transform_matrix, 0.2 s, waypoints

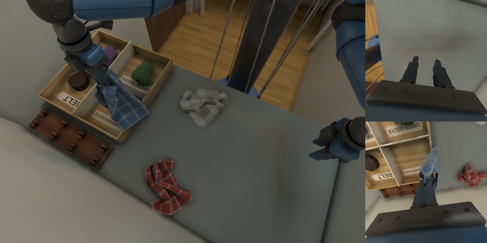R 516 -338 288, 7 0 -100, -3 100 0, 2. L 371 312 186, 0 0 -100, 100 3 0, 36. Base. Camera 665 47 731, -31 -22 -93, -49 87 -4
right matrix: -0.997 -0.026 0.070 0.516 -0.026 1.000 0.004 -0.338 -0.070 0.002 -0.998 0.288; gripper: 0.002
left matrix: -0.031 1.000 -0.001 0.371 1.000 0.031 0.001 0.312 0.001 -0.001 -1.000 0.186; gripper: 0.036
base: 0.000 0.000 0.000

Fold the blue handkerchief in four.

right matrix: -0.999 -0.025 0.039 0.516 -0.025 1.000 0.001 -0.338 -0.039 0.000 -0.999 0.277; gripper: 0.001
